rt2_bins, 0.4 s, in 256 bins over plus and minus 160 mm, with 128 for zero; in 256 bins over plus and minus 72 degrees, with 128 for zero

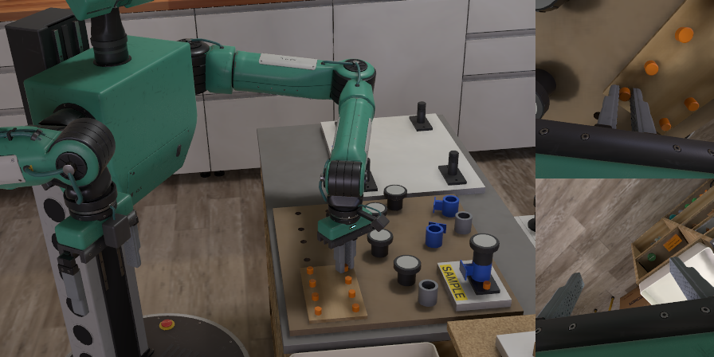R 424 -512 331, 0 0 -100, 0 100 0, 110. L 566 37 37, 0 -1 -100, -47 -88 1, 15. Base. Camera 1037 -1128 942, -42 77 -48, 89 46 -5

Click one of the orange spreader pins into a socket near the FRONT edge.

0 128 128 128 128 128 128 0 128 128 137 128 128 128 255 128 128 128
